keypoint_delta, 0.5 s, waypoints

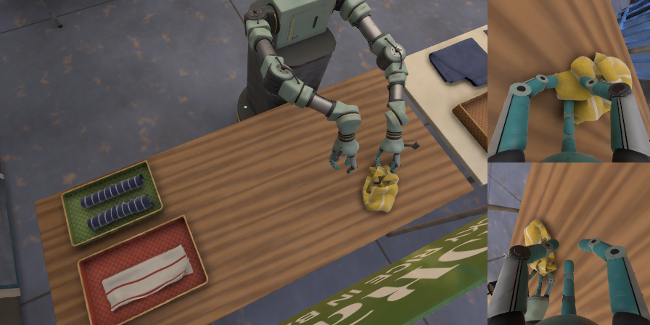R 413 1058 407, 19 88 -43, -37 47 80, 36, tips 0 -26 147, 23 13 147, -23 13 147. L 660 1181 451, 12 77 -63, 14 -64 -75, 40, tips 0 28 146, 24 -13 146, -24 -14 146. Base. Camera 1203, 0 93 37, 100 -1 0

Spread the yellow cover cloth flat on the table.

R500500500498502504502498496t500500500i500500500m500500500 L500500500499510511502492489t500493500i493504500m507504500 B500500500
